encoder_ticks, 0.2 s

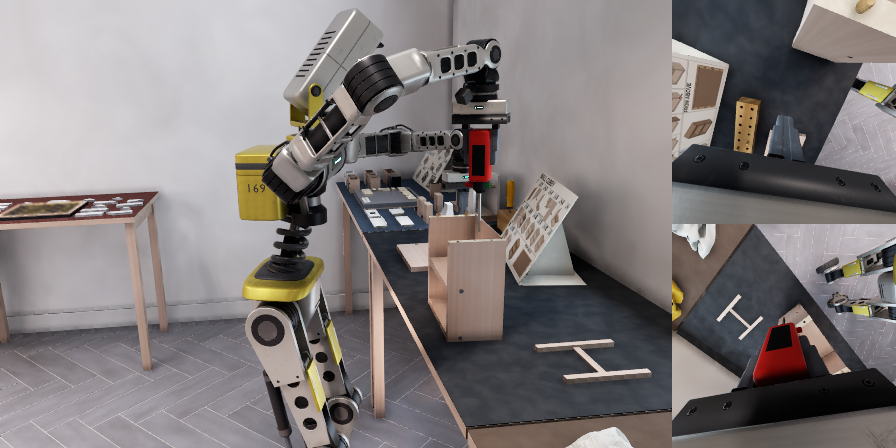R joints 135 28 -112 84 -52 96 154, 443 -139 1240, 1 0 -100, -97 23 -1, 42. L joints 83 61 -78 109 89 -96 -26, 418 274 1023, 0 0 -100, -96 -28 0, 0. Torso joints 463. Base. Camera 380 -1414 1432, -19 95 -25, 98 18 -3
3584,2370,778,3003,1451,3145,3795,42,2990,2741,1159,3289,3057,951,1751,0,463,0,0,2048

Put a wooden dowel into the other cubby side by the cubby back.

3584,2370,777,3006,1450,3143,3796,32,2951,2797,1146,3246,3030,999,1658,22,465,0,0,2048
